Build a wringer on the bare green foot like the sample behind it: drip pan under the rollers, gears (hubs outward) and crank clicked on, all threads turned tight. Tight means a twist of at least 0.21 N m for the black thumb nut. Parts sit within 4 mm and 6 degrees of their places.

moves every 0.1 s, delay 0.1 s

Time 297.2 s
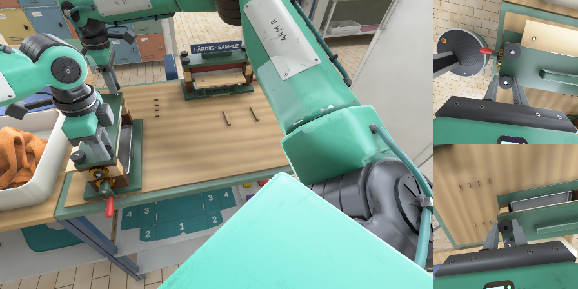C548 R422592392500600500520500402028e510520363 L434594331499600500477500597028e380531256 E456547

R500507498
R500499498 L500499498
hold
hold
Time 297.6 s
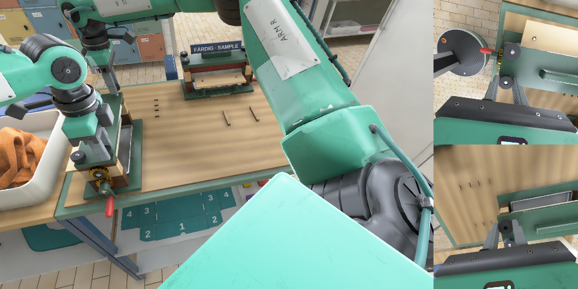C548 R422592393500600500520500402028e510521363 L434594331499600500477500597028e380531256 E456547

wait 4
R500497499
R500498499
R500500499
R500502498
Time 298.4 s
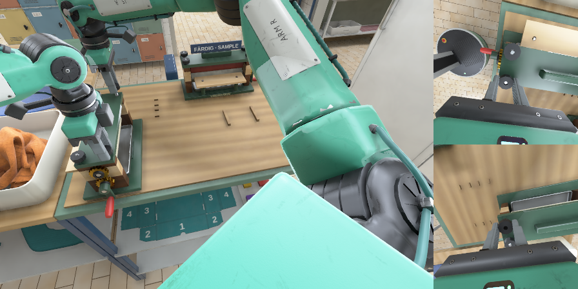C548 R422592393500600499520500402028e510521363 L434594331499600500477500597028e380531256 E456547

R500503498
R500505498
R500507498
R500499498 L500499499500500500500
hold
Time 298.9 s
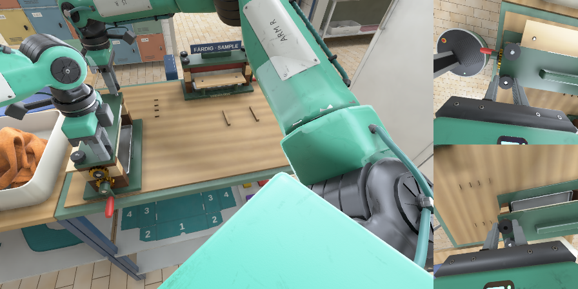C548 R422592393499600500520500402028e509521364 L434594331499600500477500597028e380531256 E456547

hold
hold
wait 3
R500498499
R499498499
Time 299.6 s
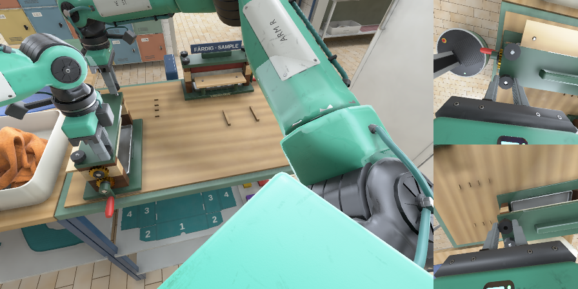C548 R422592393500600500520500402028e509521363 L434594331499600500477500597028e380531256 E456547

R499500498
R500502498
R500504499
R500504499
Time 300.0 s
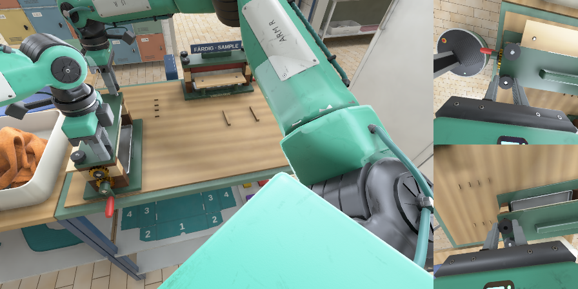C548 R422592393500600500520500402028e509521363 L434594331499600500477500597028e380531256 E456547

R500503498
R500503498
R500503499
R500503499
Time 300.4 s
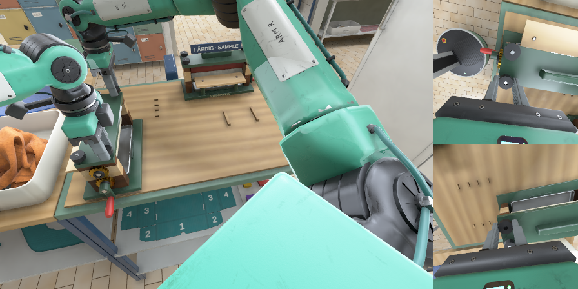C548 R421594393500600500520500402028e509522364 L434594331499600500477500597028e380531256 E456547

hold
hold
hold
R500498498500511500500 L500499498500523500500
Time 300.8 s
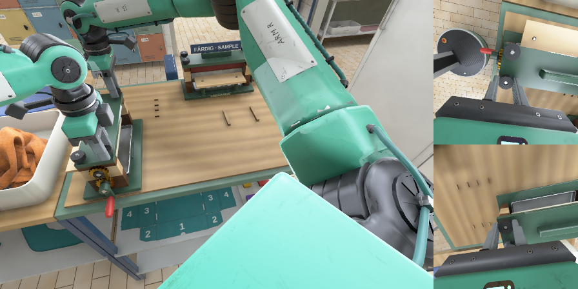C548 R421595393500600499520500402028e509523364 L434594331499600500477500597028e380531256 E456547

R500498498500520500500 L500499498500546500500
R500498498500516500500 L500499498500558499500e498511502
L500499499500558499500
R500498498500501500500 L500499499500557500500
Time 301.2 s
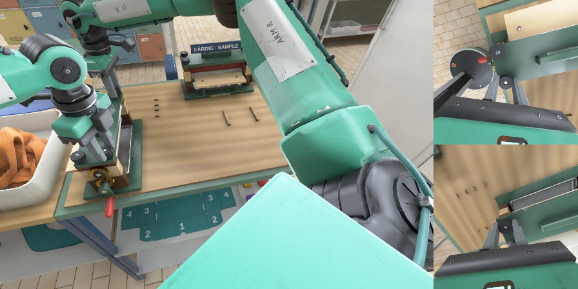C548 R422595393500600500501500400028e509522363 L434594331499600500529500596028e379534256 E456547

L500499499500558500500
L500499499500558500500e499510502
L500499499499557500500
L500499499499557500500
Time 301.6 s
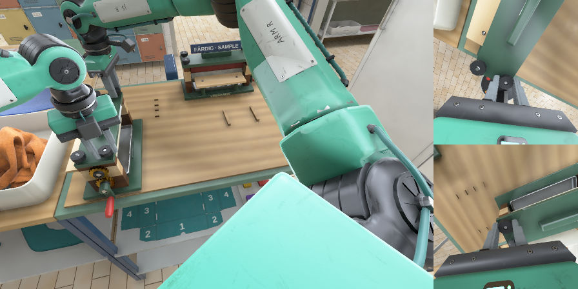C548 R422595393500600500500500400028e509522363 L434594331499600500590500543028e379538257 E456547

L501499499500558500500e500508502
L501499499500558500500
L501499499500558500500
L501499499500558499500e500508502
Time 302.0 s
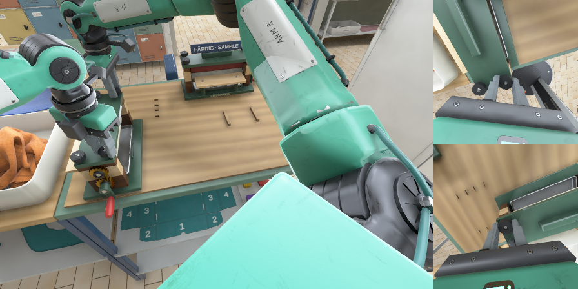C548 R422595393500600500501500400028e509522363 L434594331499600500596501473027e378541257 E456547

L501499498500559499500
L501499498500559499500
L501499498499558499500e500506501
L501499498499558499500
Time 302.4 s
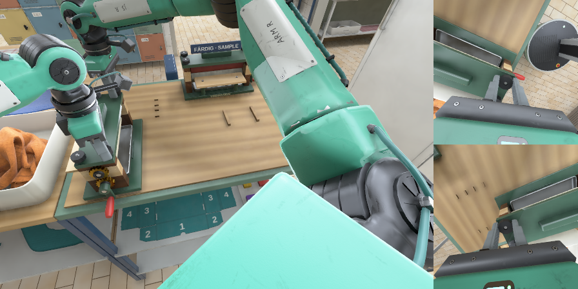C548 R422595393500600500501500400028e509522363 L434594331499600500536501407027e378544257 E456547

L501499498499558499500
L501499498499558500500e500507501
L501499498499558500500
L501499498499557500500
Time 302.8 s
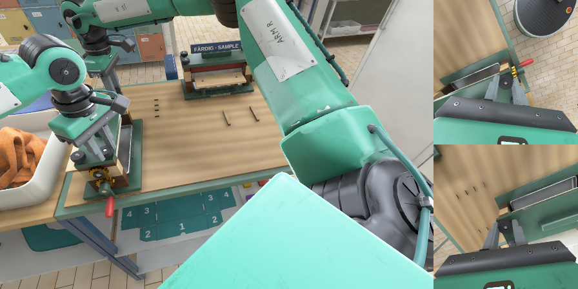C548 R422595393500600500501500400028e509522363 L434594331499600501454500411027e378546258 E456547

L501499498499558500500e501506502
L501499498499558500500
L501499498499559500500e502504503
L501499498499558500500
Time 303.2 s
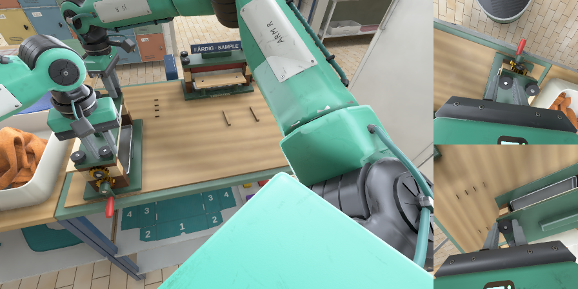C548 R422596393500600500501500400028e509522363 L434594331499600501404500473027e378549258 E456547

R500498498500500500510 L501499498499554500511
R500498498500501500500 L501499498499536500500
R501499498500497500500 L501499498499512501500
R501499499500476500500 L500500499500478501500e501495500
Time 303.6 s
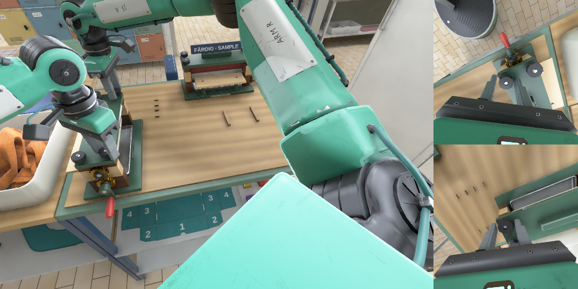C548 R421596393500600500500500400038e508522363 L434594331500600500409500542038e378551258 E456547

R501499499500453500500 L500500499500453500500
R500499499501441501500 L499499498500440500500
R500499499501439501500 L500498498500438500500e500498500
R501499498501438500500 L500499498500438500500
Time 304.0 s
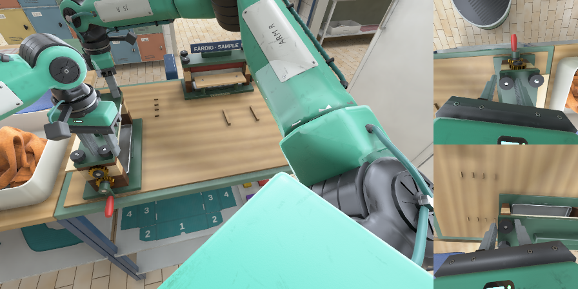C548 R421595393499600500552500415038e510524365 L434594331500600500400500491038e378548258 E456547

R500499498501437500500 L500499499501437501500e500494499
R500500498501438500500 L500500499500438501500
R500499499501437500500e497509502 L500498499500438500500
R500499498501437500500 L500499498500438500500
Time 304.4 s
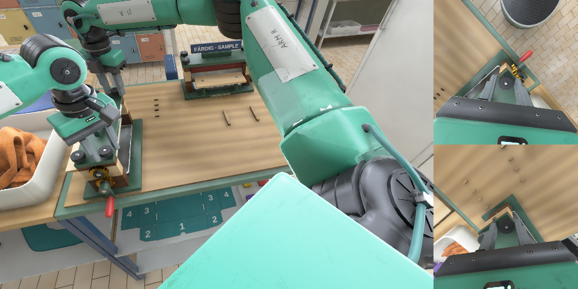C548 R422595393499600500599501487038e511528367 L434594331499600500445500417038e378546258 E456547

R500498498501438500500 L500499498501437501500e500495499
R500498498500438500500 L500500498501437501500
R501499499500439500500 L500498499500438500500e501494500
R500499499501438500500 L500499499500438500500
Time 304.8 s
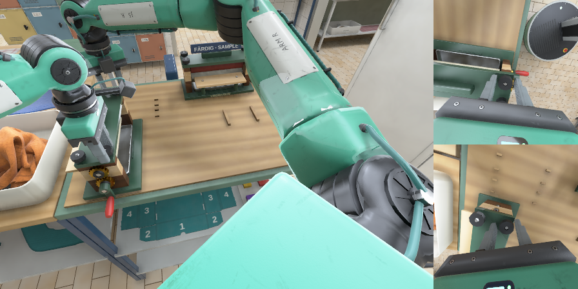C548 R421595393500600500572501569038e511531368 L434594331499600500530501405038e378544258 E456547

R500499498501437500500 L500499498500438500500e501494500
R500499498501437500500 L500500498501437500500
R500499498501438500500e498506501 L500498498501438500500e502493499
R500498498500438500500 L500499498500438500500
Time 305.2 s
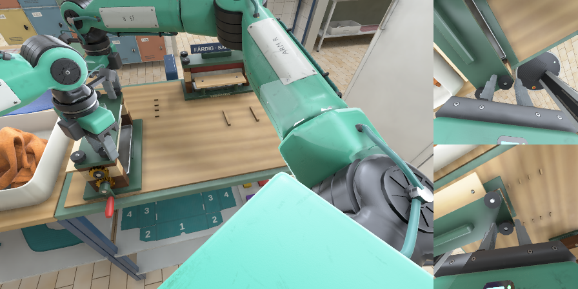C548 R421596393500600500492500600038e512535369 L434594331499600500593501463038e378542257 E456547

R501498499500437500500 L500499498500437500500
R501499499500438500500 L500499499500437500500e502492500
R500499499501438501500 L500499499501438501500
R500499498501438500500 L500499499501438501500
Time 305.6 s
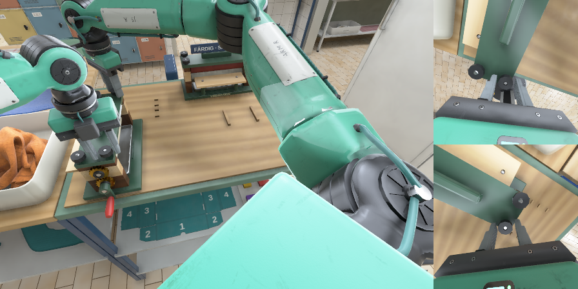C548 R422595393500600500417500556038e512537369 L434594331500600500587500550038e379539257 E456547

R500499498501437500500e496504500 L500499498501437500500e502492499
R500499498501438500500 L500499498500438500500
R500498498501438500500 L500499498500438500500
R500499498501437500500 L500499499501438500500e503490499
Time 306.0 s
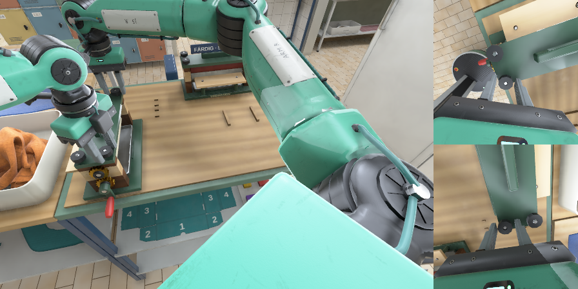C548 R422595393499600500404499471038e512539370 L434594331499600500516500599038e380534257 E456547

R500499499501441500462 L500499499501442500462
R500498498500463500500 L500498498500463500500
L500499498500486500500
hold
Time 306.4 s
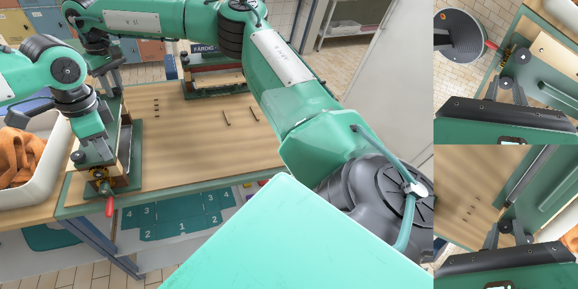C548 R422595393499600500451499413029e513541370 L434594331500600500444500583027e381530256 E456547

hold
hold
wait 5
R500499498500525500500 L500499497500525500500
R500499498499550500500e495496498 L500499497500550500500e497510501
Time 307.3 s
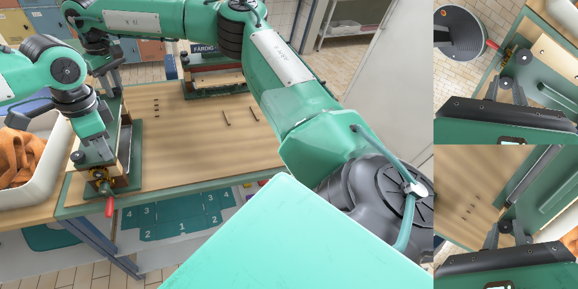C548 R422595393499600500450499414029e512541370 L434594331499600500445500583027e380530256 E456547

R500499498499561500500 L500499498500561500500
R500499497499561500500 L500499498500562500500
R500499497499562500500 L500499498499563500500e498512502
R499499497499562500500 L500499498499562499500
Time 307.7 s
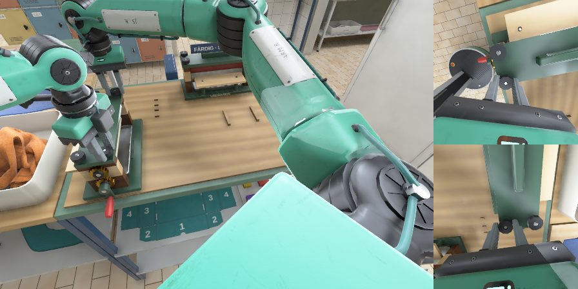C548 R422595393500600500402500482029e512539370 L434594331499600500528500596027e379535256 E456547

R499499497499562500500 L500499498499562500500e499510502
R499499497499563501500 L500499498499563500500
R499499497499562501500e496495498 L500499498499562500500e500509502
R498499497499562501500 L500499498499562500500
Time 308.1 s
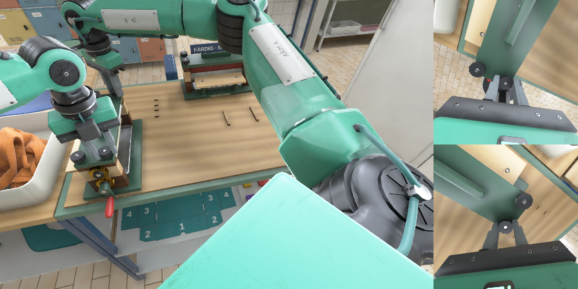C548 R422596393500600500424500566029e512537369 L434594331499600501592500539027e378539256 E456547

R498499498499562501500 L500499498499562500500
R498499498499562501500 L500499498499562500500e501508503
R498499498499563501500 L500499498499563500500
R498499498499563501500e495494497 L501499498499563500500
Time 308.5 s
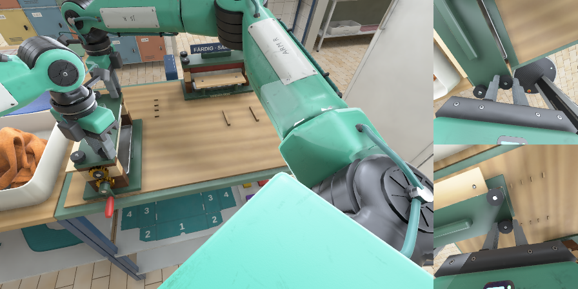C548 R422596393500600500504500600029e512535369 L434594331500600501588501453027e377542257 E456547

R498499499499562501500 L501499498499562501500
R498499499499562501500 L501499498499562501500e502505503
R498499499499563501500 L501499498499563501500
R498499499500562501500 L501499498499562500500
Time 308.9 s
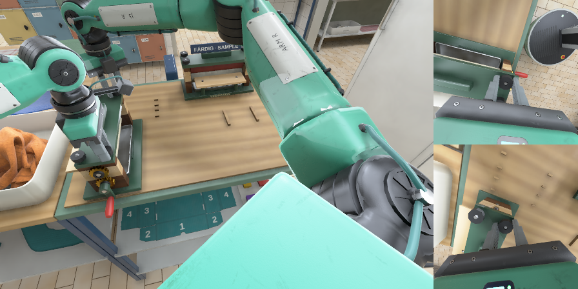C548 R422596393500600500580500560029e511531368 L434594331500600501518501402027e377545257 E456547

R498499499500562501500 L501499498499562500500e501506502
R498499500500562501500 L501499497499562500500
R499499500500562501500e494493496 L501499497499562500500e501503502
R499499500500563501500 L501499497499563500500
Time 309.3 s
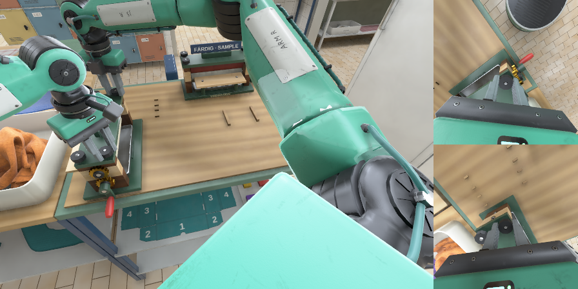C548 R422596393500600500597500475029e510529367 L434595331500600501435500424027e377548258 E456547

R499499500500562501500 L501499497499562500500
R500499499500562501500 L500499497499562500500e502504503
R500500499500563501500 L500499497499563500500
R500500499500559500510 L500499497499559500511
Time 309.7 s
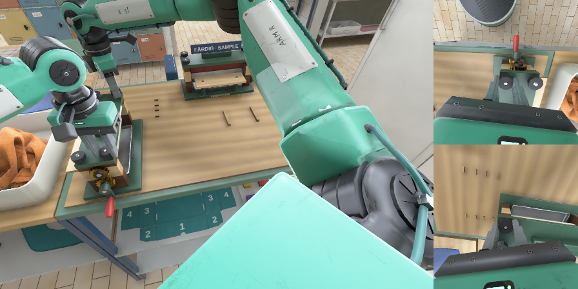C548 R422596393500600500542500409029e510525365 L434595331500600501400500503027e378550258 E456547

R500500499500538500500 L500499497499538501500
R500498499500512501500e495498497 L500499497500512501500
R501498499500479501500 L500499498500479500500e501497501
R501498498501453500500 L500499499500453500500
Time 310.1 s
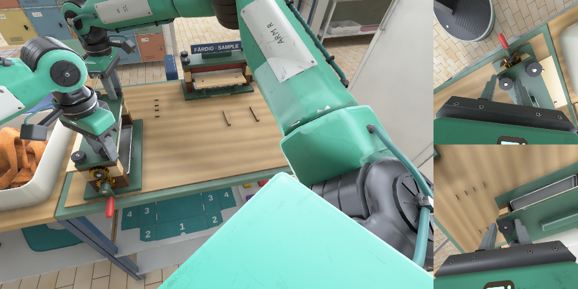C548 R422596393499600499502500400039e509522364 L434595331499600500409499542038e378551258 E456547

R500499499501440500500 L500499499500440500500e500495499
R500500499501437500500 L501500499500437500500
R500499499501437500500 L500499499500437500500
R500498498501438500500 L500498499500438501500e501496501
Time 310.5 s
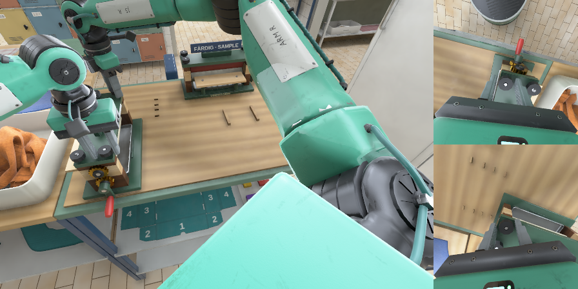C548 R422595393499600500568500427039e510525365 L434594331500600500404500471038e378548258 E456547

R500499498501438500500 L500499498500438501500
R500498498501438500500 L500499498501438500500e499494498
R501500498500438500500 L500500498501438500500
R500499499500438500500 L499499498500437500500
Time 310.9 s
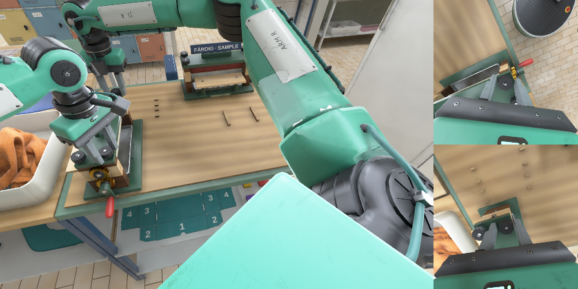C548 R422596393500600500598500519039e511529367 L434595331500600500473500404038e378547258 E456547

R500498499501438500500e497507501 L500499499500438500500e501495501
R500499498501437501500 L500499499500437501500
R500498498501438501500 L500498498500438501500
R501499498501438500500 L501499498500438500500e501495500
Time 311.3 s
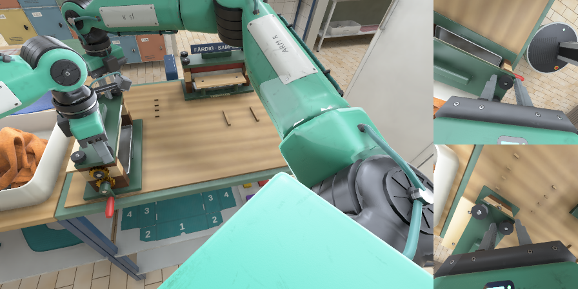C548 R422596393499600500547501588039e512532368 L434595331499600500558501419038e378544258 E456547

R501499498501437500500 L500499499501438500500
R500499498501438500500 L500499499501438500500
R500499499501439500500 L500499498500438500500e501493499
R500499499501438500500e495506500 L500499498500438500500
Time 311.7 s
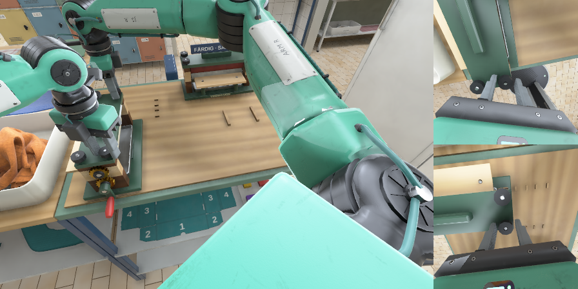C548 R422596393499600500461500592039e512536369 L434595331499600500600501494038e378542257 E456547

R500499498500438500500 L500499498500438500500
R500498498501438500500 L500499498501438500500
R500499498501438500500 L500499498501438500500e502492500
R500498498501438500500 L500499499500438500500
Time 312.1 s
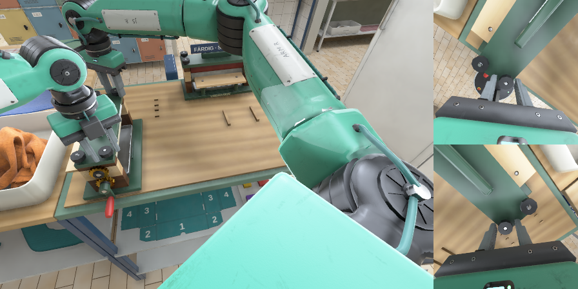C548 R422596393499600500404499528039e512538370 L434595331499600500567500574038e378538257 E456547

R500499498501437500500 L500499499500437500500
R500499499501438500500e495504499 L500499498500438500500e502492500
R500499499501438500500 L500499498501438501500
R500498498501442500461 L500499498501442501462
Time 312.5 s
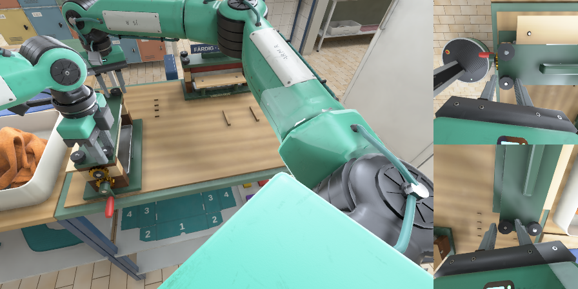C548 R422596393499600500418499443039e512540370 L434595331500600500485500599038e379534256 E456547

R501499498501463500500 L500499498500463500500
hold
R500499498500498499500
hold
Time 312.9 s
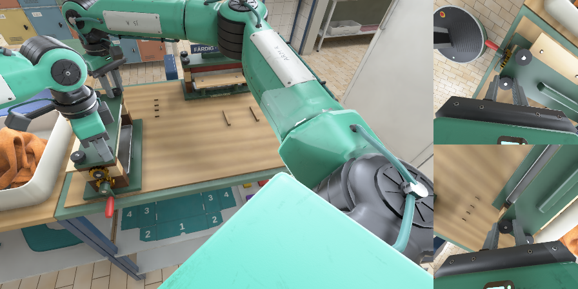C548 R422596393499600500450499413028e513541370 L434595331499600500444499583027e380531256 E456547

hold
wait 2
R500499498500525500500 L500499498500525500500e500505502
R500499498500550500500 L500499498500549499500
R500499498500561500500 L501499498499561499500e498512502
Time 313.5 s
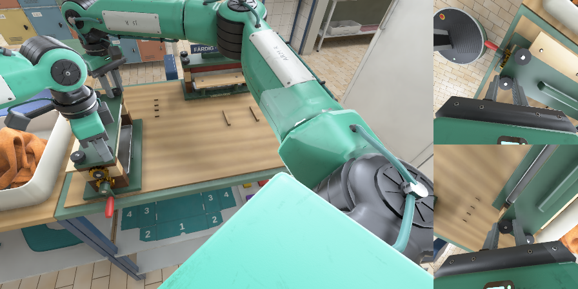C548 R422596393500600500440499420028e512541370 L434595331499600500455499589027e380532256 E456547

R500499498499562500500e496496498 L501499498499562500500
R500499497499562500500 L501499498499562500500
R499499497499563500500 L501499498499563500500
R499499497499562500500 L501499498499562500500e500511503
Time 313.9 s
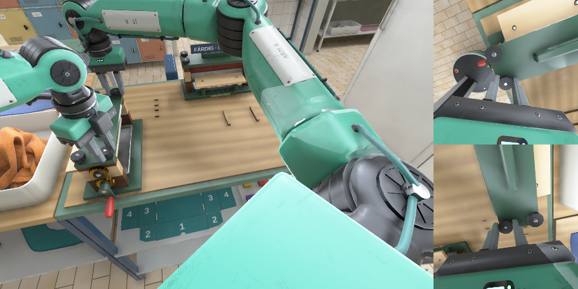C548 R422596393500600500400500496028e512539370 L434595331499600501540499592027e379536256 E456547

R499499497499562500500 L501499498499562500500
R499499497499562500500e495494497 L501499498499563500500
R498499497499562500500 L501499498498563500500
R498499498499563500500 L500499498499563500500e501507503
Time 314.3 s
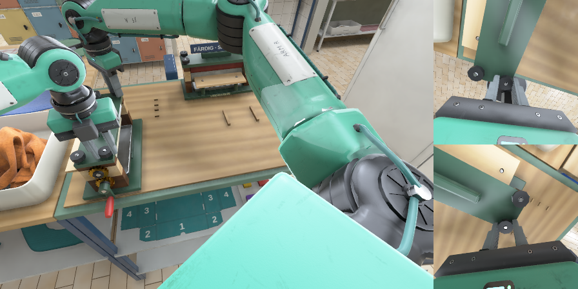C548 R422596393500600500433500574028e512536369 L434595331500600501596500527027e378540256 E456547

R498499498499563500500 L500499498499562500500
R498499498499562500500 L500499498499562500500
R498499498499562500500 L500499498499562500500e501506502
R498499499500562501500 L500499498499562500500
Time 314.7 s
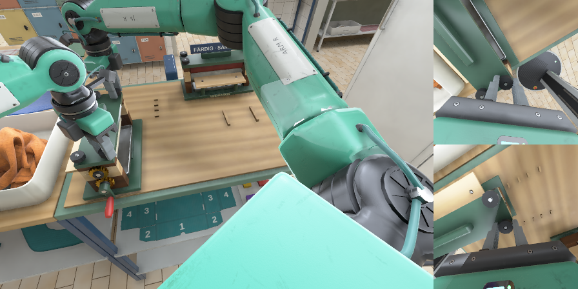C548 R422596393500600500517500599028e511534369 L434595331500600501581501441027e377544257 E456547

R498499499500562501500e495494497 L500499498499563500500
R498499499499562501500 L500499498499562500500
R498499499499563501500 L500499498499562500500
R498499499500562501500 L500499498499562500500e502504503
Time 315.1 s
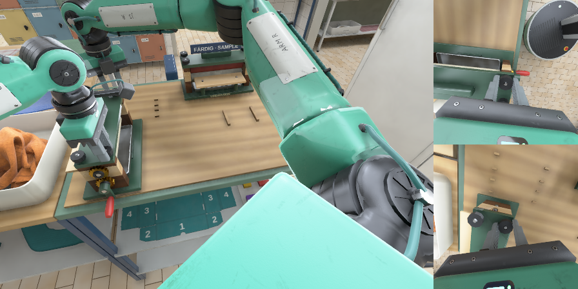C548 R422596393500600500587500549028e511531368 L434595331500600501505501400027e377546258 E456547

R498499500500562501500 L500499498499563500500
R499499500500562501500e493493496 L500499498499562500500
R499499500500563501500 L500499498499562500500
R499499499500562501500 L500499498500562500500e502503503
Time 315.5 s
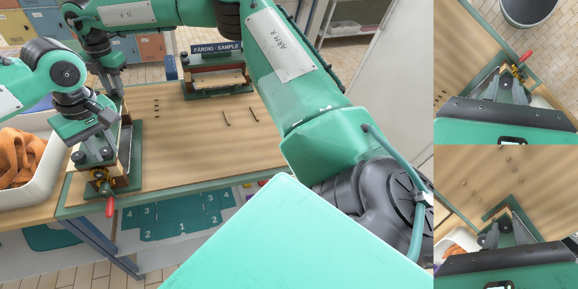C548 R422596393500600500593500463028e510528367 L434595331500600500425500434027e377549258 E456547

R500499499500562501500 L500499498500562500500
R500499499500562501500 L500499498500562500500
R500500499499559500510 L500499498500558500511
R500499499500539500500 L500499498500539500500e501501501
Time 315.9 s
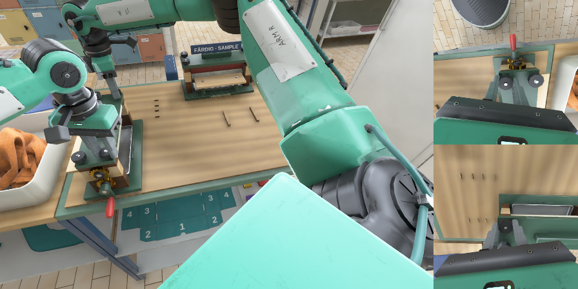C548 R422596393500600500530500405028e510524365 L434595331500600500401500515027e377551258 E456547

R500499499500512500500e495500497 L500499499500513500500
R501498498500478501500 L500499499500484500500
R501498498500453501500 L501499498500463500500
R501499499501441500500 L500500498500454501500
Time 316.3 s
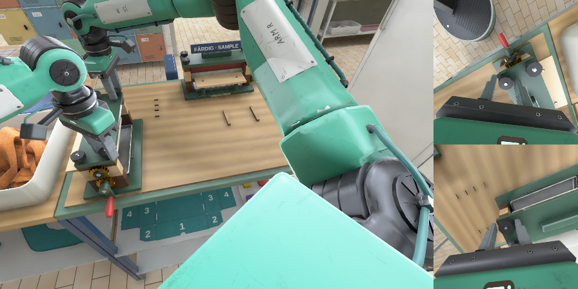C548 R422596393499600500509500400038e509523364 L434595331500600500408500539038e378550258 E456547

R500499499501438500500 L500499499500451501500e501498501
R499499498501437500500 L500499499500451500500
R500499498501438500500 L500499498501451500500e501496501
R500499498501437500500 L500500498501451500500
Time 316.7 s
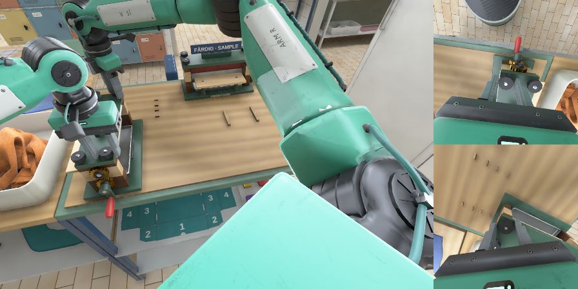C548 R422596393500600500581500442038e510527366 L434595331499600500404499473038e378550258 E456547

R501499499501438500500 L500499499500452500500
R500499499501438500500e497509501 L500499499500452500500e501497500
R500499498500438500500 L500498499500451500500
R500498498500437500500 L500498498500451501500
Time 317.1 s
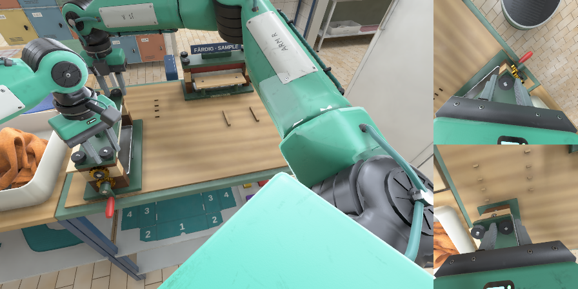C548 R422596393500600500596500527038e511531367 L434595331500600500444500417038e378548258 E456547

R500498498501438501500 L500499498500452500500e501497501
R500499499501438501500 L500500498500452500500
R501499499501438500500 L500499498501451500500
R500499498501439500500 L500499499501452501500e501496500
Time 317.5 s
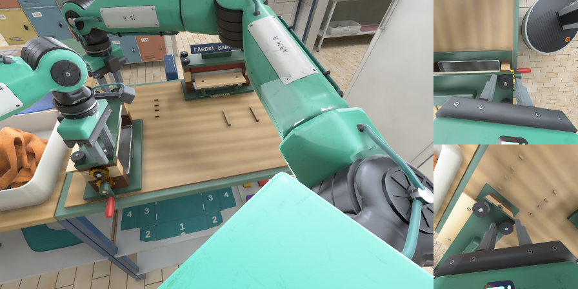C548 R421596393499600500538500592038e512534369 L434595331500600500511500401038e378546258 E456547

R500498498501439500500e496506500 L500499499500452501500
R500499498501438500500 L500499498500452500500
R501499499501437500500 L500499498500451500500
R500499499500438500500 L500499498500452500500e500495499
